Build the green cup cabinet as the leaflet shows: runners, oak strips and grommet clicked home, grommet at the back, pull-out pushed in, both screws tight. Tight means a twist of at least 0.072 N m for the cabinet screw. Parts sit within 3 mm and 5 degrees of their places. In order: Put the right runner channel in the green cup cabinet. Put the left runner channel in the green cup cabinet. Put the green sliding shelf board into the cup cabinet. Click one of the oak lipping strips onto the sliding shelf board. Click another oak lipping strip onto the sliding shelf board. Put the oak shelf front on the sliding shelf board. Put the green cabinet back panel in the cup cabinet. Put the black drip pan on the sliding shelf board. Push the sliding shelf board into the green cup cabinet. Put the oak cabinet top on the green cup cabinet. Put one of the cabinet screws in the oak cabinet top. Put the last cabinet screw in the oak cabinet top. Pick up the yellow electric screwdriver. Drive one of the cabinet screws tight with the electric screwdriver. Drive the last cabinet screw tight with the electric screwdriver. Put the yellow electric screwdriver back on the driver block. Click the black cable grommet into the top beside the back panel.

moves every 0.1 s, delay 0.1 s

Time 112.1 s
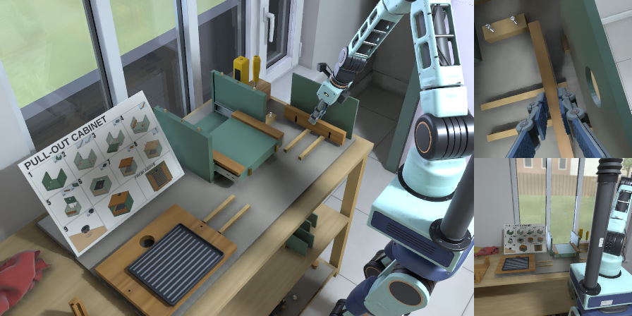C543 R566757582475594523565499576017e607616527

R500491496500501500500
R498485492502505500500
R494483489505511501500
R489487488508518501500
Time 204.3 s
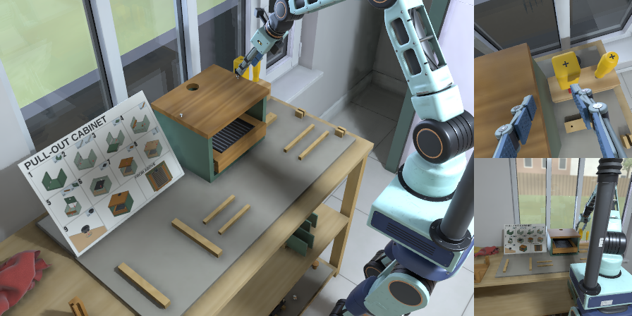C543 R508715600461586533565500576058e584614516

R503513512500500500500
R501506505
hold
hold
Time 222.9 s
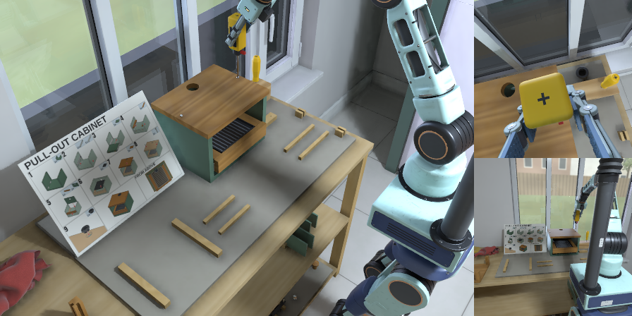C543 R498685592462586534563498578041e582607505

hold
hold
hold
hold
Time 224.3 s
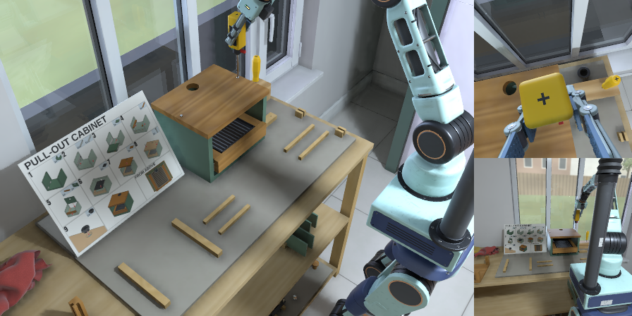C543 R497683592461587531560498580041e583607506

R501495531500502500500
R502507543500503500500
R505525543
R507539534501501501500
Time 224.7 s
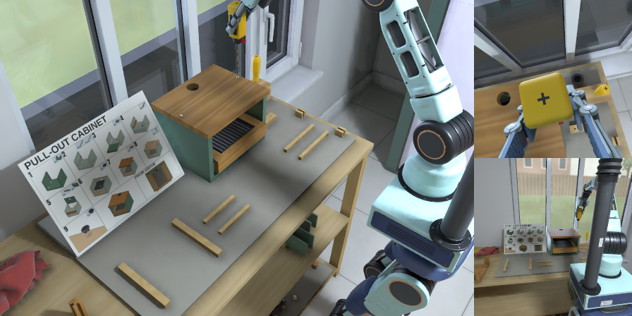C543 R498681604462587532562498578041e579614514

R506546521
R504549509
R501549502
R500546499
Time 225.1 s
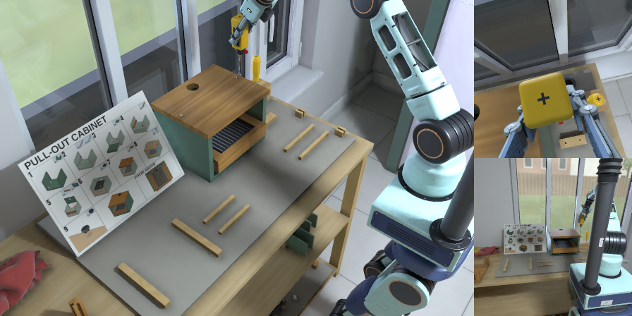C543 R500700615462587532563498578041e578623522

R501536498
R501524499
R501510499
hold
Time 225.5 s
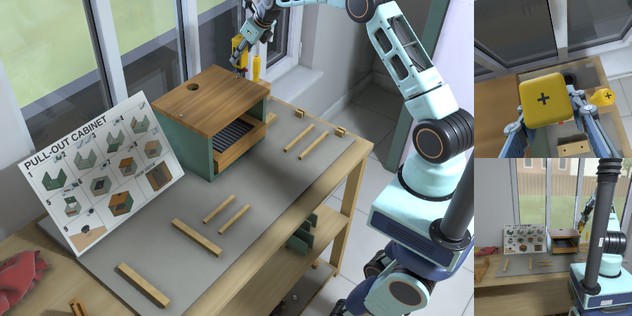C543 R500716615462587533563498578041e577627525

hold
hold
R501501500500501500500
R501504500
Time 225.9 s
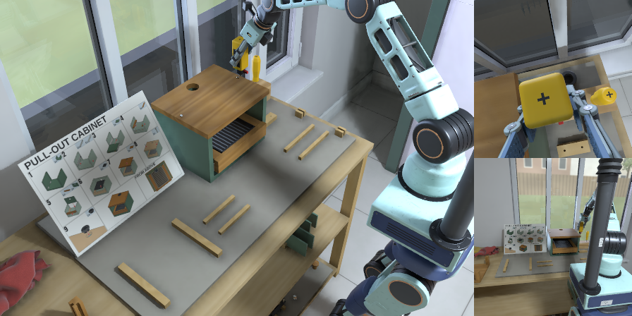C543 R500717614462587533563498578041e577627525

R502508499501501500500
R502509499501501500500
R501507499
R500505499
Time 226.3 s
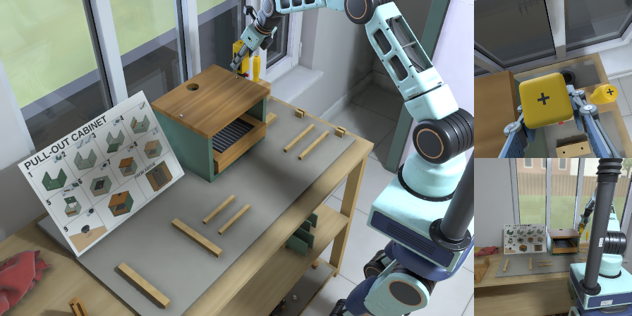C543 R501721614463586534564497577041e576627525

hold
hold
hold
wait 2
R500505500
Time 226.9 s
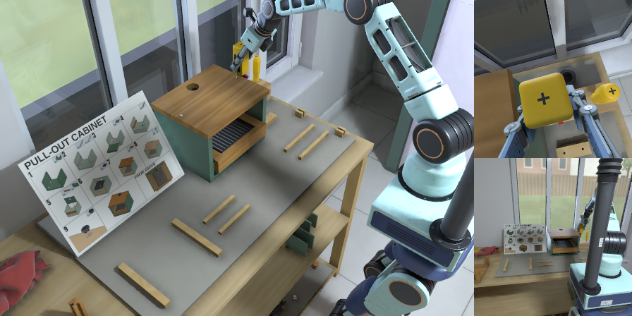C543 R501722614462586534564497577041e576628526

R500511500
R501520499
R501531499
R502540499
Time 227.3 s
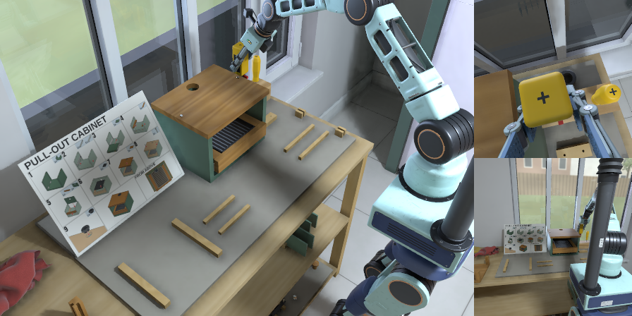C543 R501724614462586535564497577042e576629526

R500527501
R501507500
R500504500
hold
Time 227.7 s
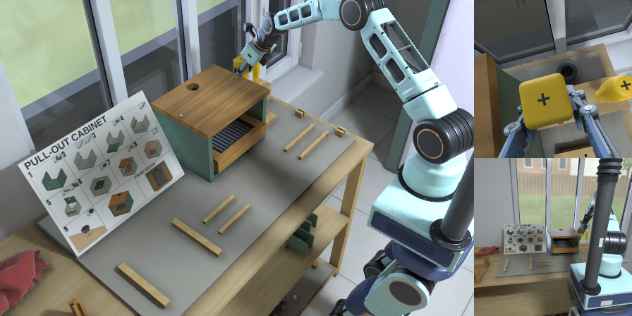C543 R501735614462586534564498577041e574634529

hold
hold
R500500501500501500519
hold
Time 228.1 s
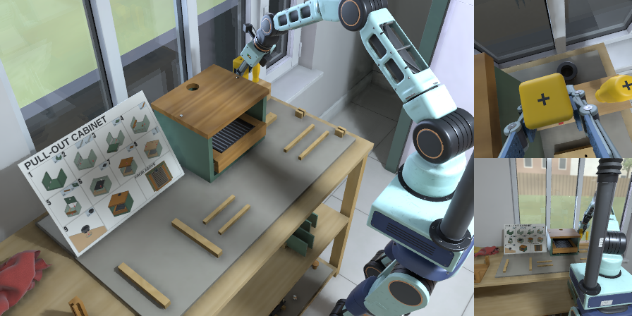C543 R501736614463586534564498577041e574634529

hold
hold
R500501499
hold
hold
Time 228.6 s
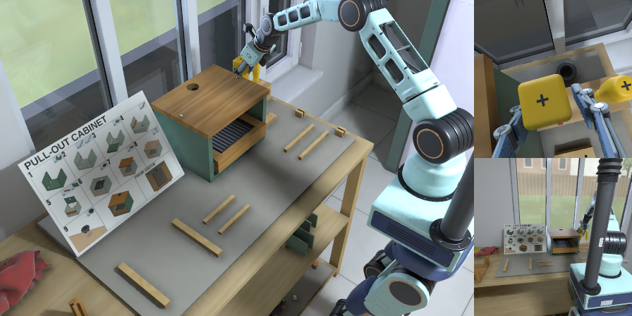C543 R501736614463586534565498576061e574634529

hold
R503494498
R506487495
R510475490
R514466485500499500500
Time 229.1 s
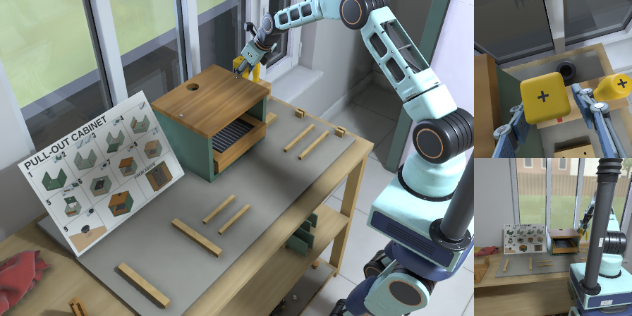C543 R502733613463586534565497576061e575631528

R517457479
R519453475499498499500
R517452470498492498500
R514455467497485498505
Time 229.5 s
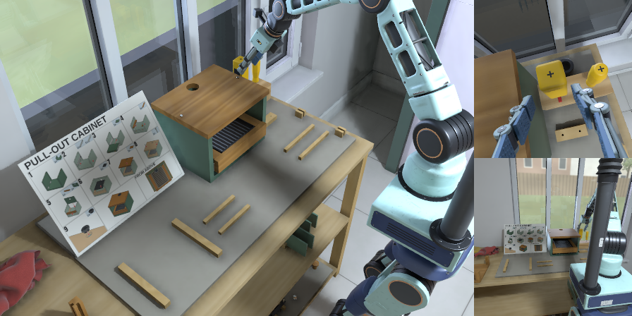C543 R509716605462586534563497577061e583616519

R510463460496478497500
R504473453496474497500
R496485445497473497500
R491494440499474498500
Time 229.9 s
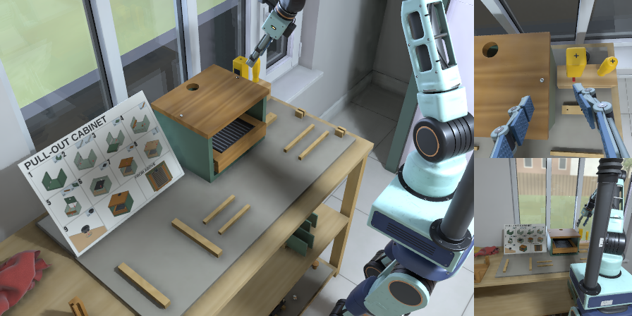C543 R514700588458589520539498592066e595606511

R488499436499475499500
R487500436499476499500
R488500436499476498500
R488500437499476499500
